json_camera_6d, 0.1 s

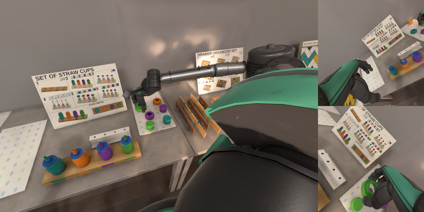R -96 2 642, -1 73 69, -62 -54 57, 50, tips 15 12 124, 21 76 125, 4 78 126, -12 71 122, -27 87 110. L -443 123 240, -1 72 69, 37 64 -67, 68, tips 15 -5 125, 24 -88 125, 6 -88 125, -10 -40 66, -21 -39 60. Base. Head -44 42. Camera 613, 1 -73 -68
{"right": {"position": [-0.096, 0.002, 0.642], "rotation": [-0.785, 0.419, -0.456, -0.619, -0.543, 0.567], "gripper": 0.050, "thumb": [0.015, 0.012, 0.124], "index": [0.021, 0.076, 0.125], "middle": [0.004, 0.078, 0.126], "ring": [-0.012, 0.071, 0.122], "little": [-0.027, 0.087, 0.110]}, "left": {"position": [-0.443, 0.123, 0.240], "rotation": [0.930, -0.246, 0.274, 0.368, 0.645, -0.670], "gripper": 0.068, "thumb": [0.015, -0.005, 0.125], "index": [0.024, -0.088, 0.125], "middle": [0.006, -0.088, 0.125], "ring": [-0.010, -0.040, 0.066], "little": [-0.021, -0.039, 0.060]}, "base": [0.000, 0.000, 0.000], "head": [-0.773, 0.741]}

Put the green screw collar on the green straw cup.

{"right": {"position": [-0.114, 0.031, 0.599], "rotation": [-0.690, 0.486, -0.535, -0.723, -0.474, 0.502], "gripper": 0.036, "thumb": [0.016, 0.035, 0.120], "index": [0.021, 0.063, 0.123], "middle": [0.004, 0.070, 0.124], "ring": [-0.013, 0.069, 0.121], "little": [-0.028, 0.090, 0.109]}, "left": {"position": [-0.442, 0.123, 0.239], "rotation": [0.930, -0.246, 0.274, 0.368, 0.645, -0.669], "gripper": 0.068, "thumb": [0.015, -0.005, 0.125], "index": [0.024, -0.089, 0.126], "middle": [0.006, -0.088, 0.125], "ring": [-0.010, -0.040, 0.066], "little": [-0.021, -0.039, 0.060]}, "base": [0.000, 0.000, 0.000], "head": [-0.771, 0.741]}
